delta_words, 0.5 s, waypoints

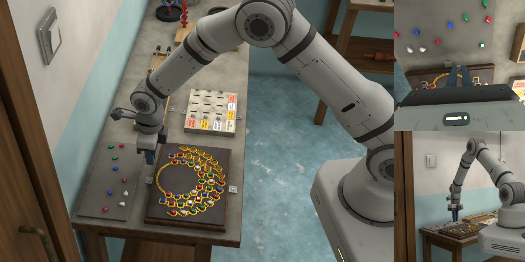R -95 936 833, -1 100 0, 12 0 99, 11. Base. Camera 995, 2 70 71, 100 -3 0

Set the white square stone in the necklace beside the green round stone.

R right 116 down 1 away 27 tipright 1 close 11 B500500500
